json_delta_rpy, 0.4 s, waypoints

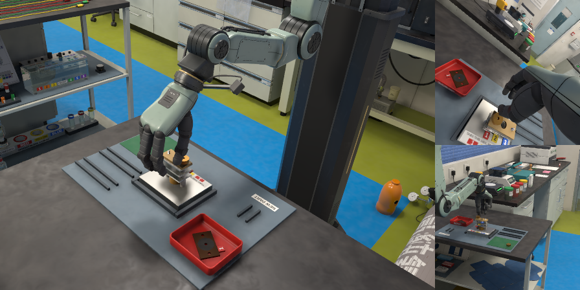R 621 33 118, 0 0 -100, 100 4 0, 28, tips 24 36 148, 31 83 150, 9 82 150, -14 48 80. Base. Camera 1066 584 641, -61 -56 -56, -71 70 8

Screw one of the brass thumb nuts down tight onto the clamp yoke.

{"arm": {"position": {"x": -17.1, "y": -13.7, "z": -0.3}, "rotation": {"roll": -0.1, "pitch": 0.1, "yaw": 0.1}, "grip": 0.31, "thumb": {"thumb_x": -7.1, "thumb_y": -7.4, "thumb_z": 0.6}, "index": {"index_x": 0.1, "index_y": 0.0, "index_z": 0.0}, "middle": {"middle_x": 0.0, "middle_y": 0.1, "middle_z": 0.0}, "ring": {"ring_x": 0.0, "ring_y": 0.0, "ring_z": 0.1}}, "base": {"forward": -0.2, "left": 0.0, "turn_left": 0.0}}
